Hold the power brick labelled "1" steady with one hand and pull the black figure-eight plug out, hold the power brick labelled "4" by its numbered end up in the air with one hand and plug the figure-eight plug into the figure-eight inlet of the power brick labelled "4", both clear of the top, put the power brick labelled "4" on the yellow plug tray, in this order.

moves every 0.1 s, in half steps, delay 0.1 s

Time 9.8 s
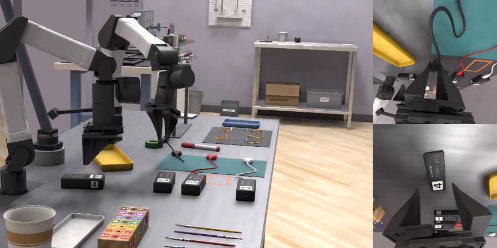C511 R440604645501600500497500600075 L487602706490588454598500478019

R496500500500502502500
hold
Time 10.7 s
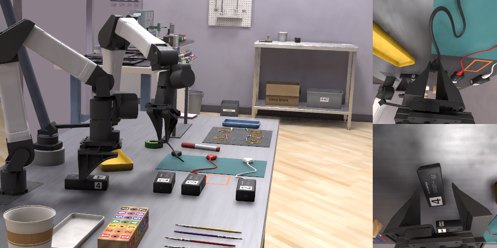C511 R438617646500600503501497600075 L487602706490588454598500478019

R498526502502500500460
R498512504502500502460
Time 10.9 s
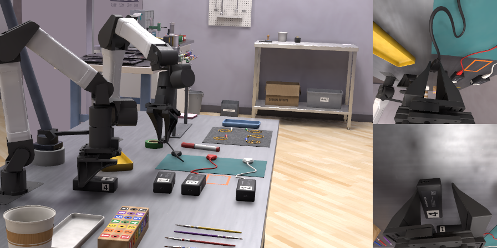C511 R438620645500600502501498600054 L487602706490588454598500478019

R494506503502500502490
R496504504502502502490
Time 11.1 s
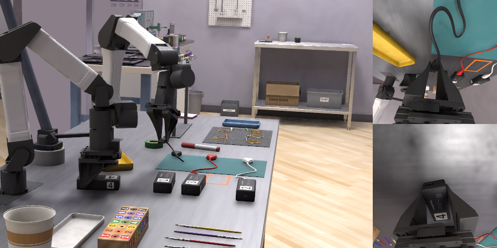C511 R438620645500600502501498600048 L487602706490588454598500478019

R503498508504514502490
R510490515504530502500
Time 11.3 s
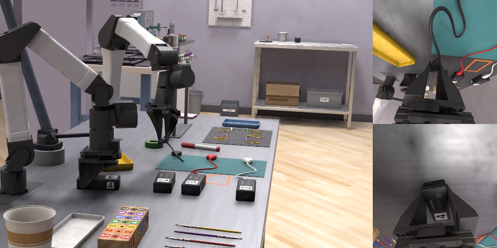C511 R439620645500600503504497600048 L487602706490588454598500478019

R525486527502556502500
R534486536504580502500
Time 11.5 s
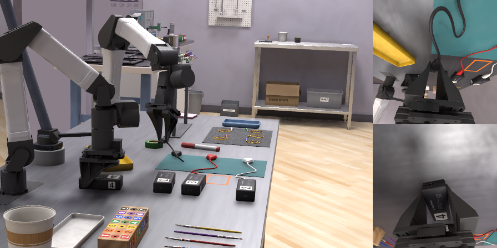C511 R441620646502600502513498599048 L487602706490588454598500478019

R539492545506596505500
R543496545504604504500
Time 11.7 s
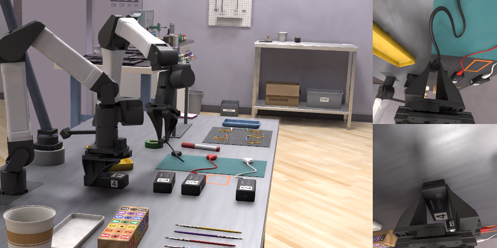C511 R445619650503600503540496592048 L487602706490588454598500478019

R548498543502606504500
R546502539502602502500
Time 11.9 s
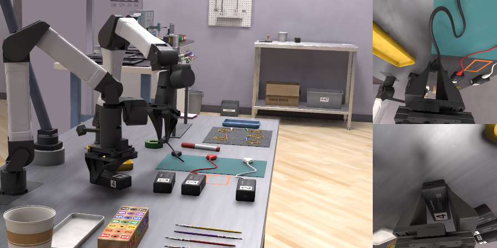C511 R449619654503600503568496573048 L487602706490588454598500478019

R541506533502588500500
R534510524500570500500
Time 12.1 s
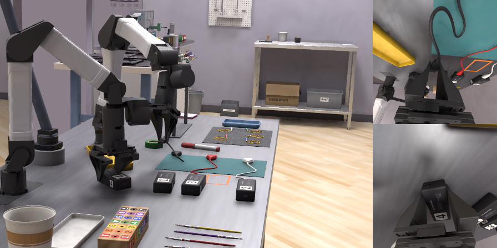C511 R453619658503600502588497547048 L487602706490588454598500478019

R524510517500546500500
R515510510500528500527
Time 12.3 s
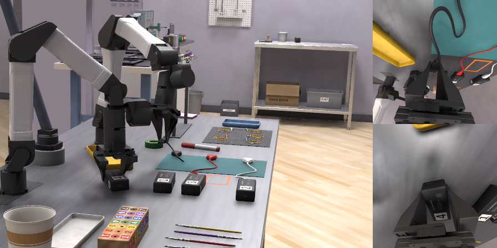C511 R456620660502600502597497526048 L487602706490588454598500478019

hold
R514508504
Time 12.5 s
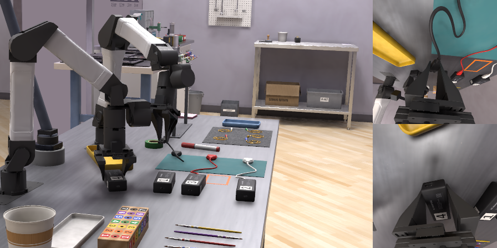C511 R456621661502600502598498520073 L487602706490588454598500478019

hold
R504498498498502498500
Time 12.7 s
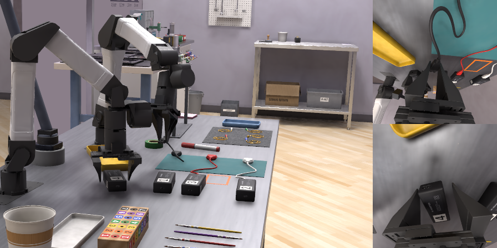C511 R457621661502600502598498520075 L487602706490588454598500478019

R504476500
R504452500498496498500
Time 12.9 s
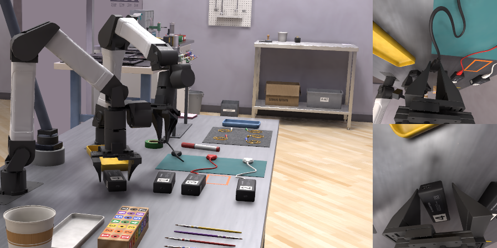C511 R457620661502600501598497520075 L487602706490588454598500478019

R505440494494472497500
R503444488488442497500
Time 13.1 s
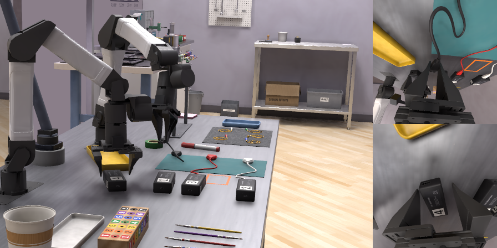C511 R458614661503600501597497525075 L487602706490588454598500478019

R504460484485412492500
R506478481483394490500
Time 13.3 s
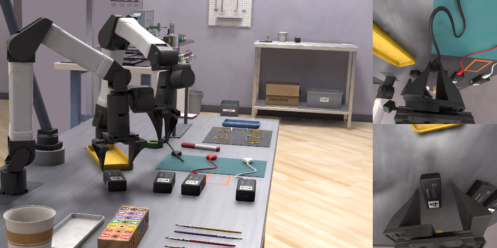C511 R458610660505600498590496542075 L487602706490588454598500478019

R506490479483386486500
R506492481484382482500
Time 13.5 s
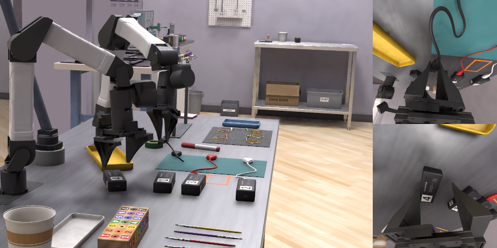C511 R458609658510599495570496571075 L487602706490588454598500478019

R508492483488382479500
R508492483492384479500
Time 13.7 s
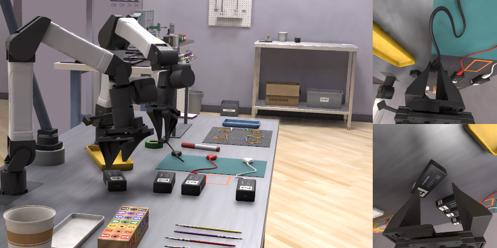C511 R459608656519598497529497596075 L487602706490588454598500478019

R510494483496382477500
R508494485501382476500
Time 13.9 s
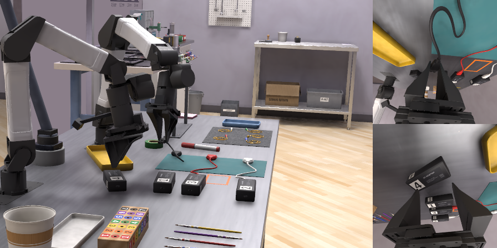C511 R460607654526596505491498600075 L487602706490588454598500478019

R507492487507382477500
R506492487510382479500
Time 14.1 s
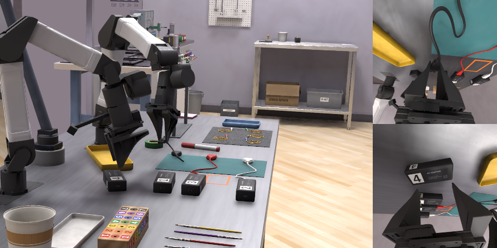C511 R460607653529594517455498589075 L487602706490588454598500478019

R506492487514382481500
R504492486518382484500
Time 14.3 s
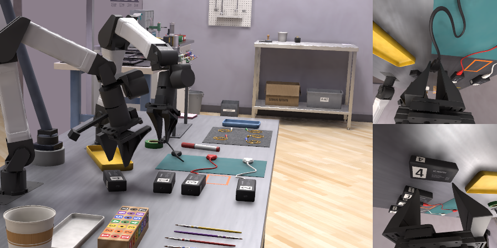C511 R461606652525592531424498565075 L487602706490588454598500478019

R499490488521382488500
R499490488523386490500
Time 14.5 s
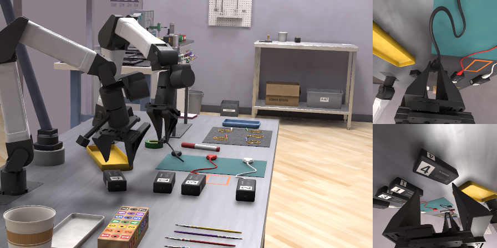C511 R461605650517590541409499541075 L487602706490588454598500478019

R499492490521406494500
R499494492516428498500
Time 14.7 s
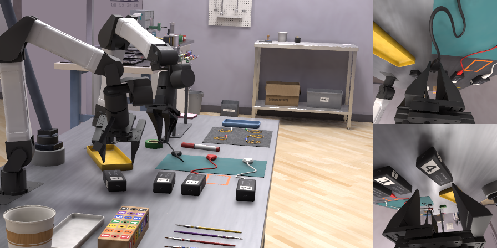C511 R461604649499585552400500499075 L487602706490588454598500478019

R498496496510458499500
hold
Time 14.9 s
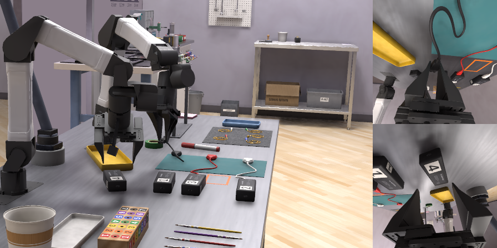C511 R461604648490583554402500482075 L487602706490588454598500478019

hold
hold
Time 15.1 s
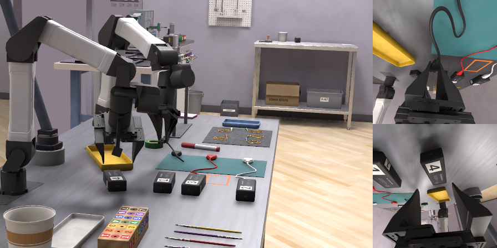C511 R461604648489583555402500481075 L487602706490588454598500478019

R500526486504494500500
R499552474506490501500
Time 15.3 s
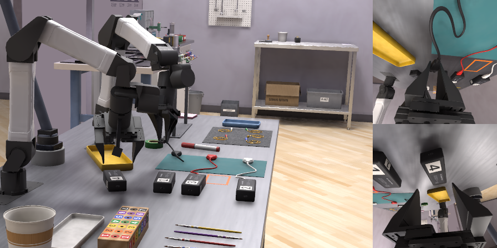C511 R461605648489583555402500480075 L487602706490588454598500478019

R495564469506490501500
R497558475506492501500
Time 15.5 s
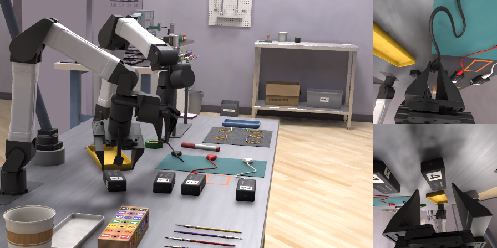C511 R460610645487582556403500477075 L487602706490588454598500478019

R498546486
R499536494
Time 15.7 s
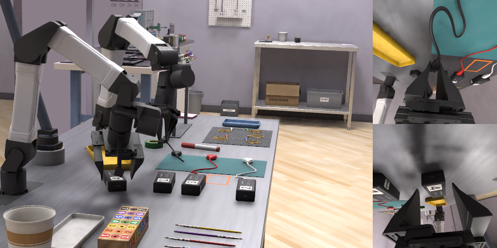C511 R460615643485581557403500475075 L487602706490588454598500478019

R500522498
hold
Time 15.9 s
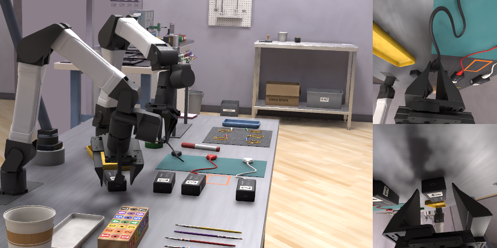C511 R460618642485581557403500474075 L487602706490588454598500478019

hold
R500500502502500500460
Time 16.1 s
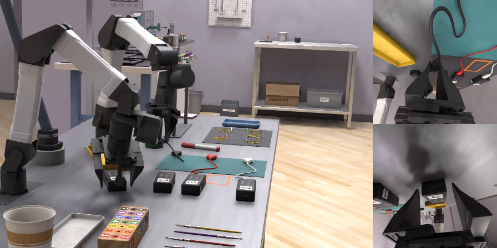C511 R460619642485581557403500474075 L487602706490588454598500478019

R500500502502500500460
R500500502500498500460
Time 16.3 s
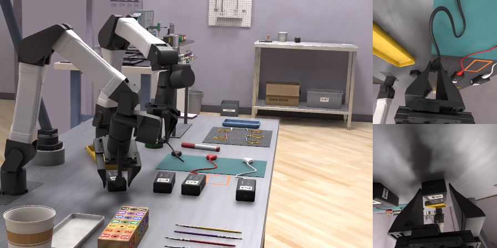C511 R460619642485581557403500474048 L487602706490588454598500478019

R500500500500498500490
R500500500500500500490
R500500500500500500490
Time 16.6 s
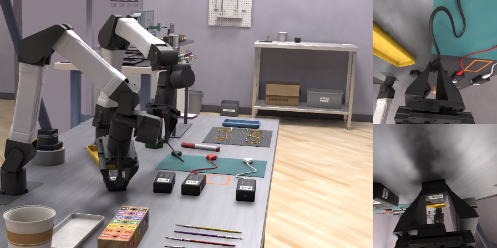C511 R460619642485581557403500474048 L487602706490588454598500478019

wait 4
R500484500
R502464500
R506438505502504500500
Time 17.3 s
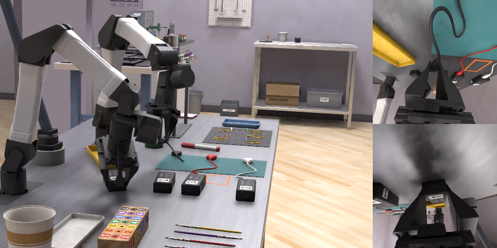C511 R460618642485581557403500474048 L487602706490588454598500478019

R514424516504512500500
R534434542508530499500
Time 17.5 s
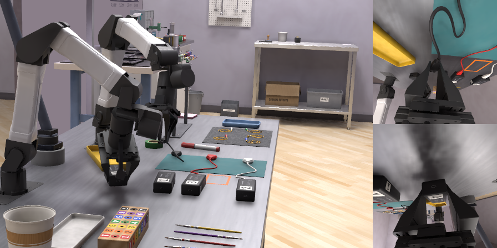C511 R461613642485581557403501474048 L487602706490588454598500478019

R557454571510548497500
R575474591513562495500
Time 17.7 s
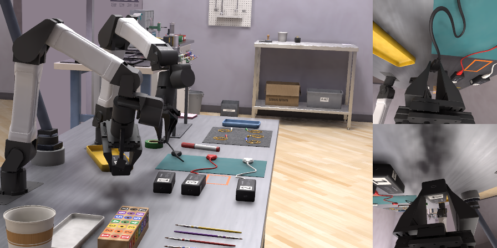C511 R463607645490580559402501482048 L487602706490588454598500478019

R583484602515566494500
R572490598515554494500
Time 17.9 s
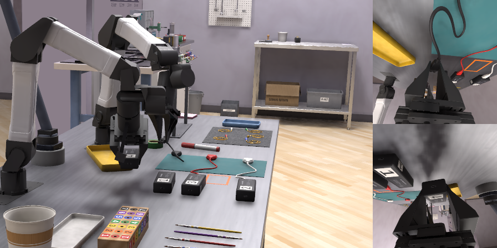C511 R470605652503579561400503501048 L487602706490588454598500478019

R553492586513536493500 L498498496
R533494564509518495500 L494498481
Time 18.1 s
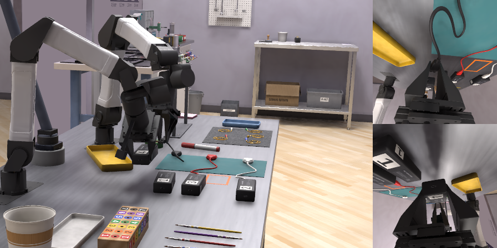C511 R477604661517577562402505521048 L487602706490588454598500478019

R519496544 L494498467
R509496527 L493500471
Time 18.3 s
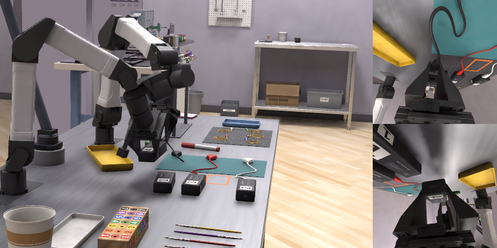C511 R481604668523575562404505529048 L486602704490588453598500478019

L498500486
hold
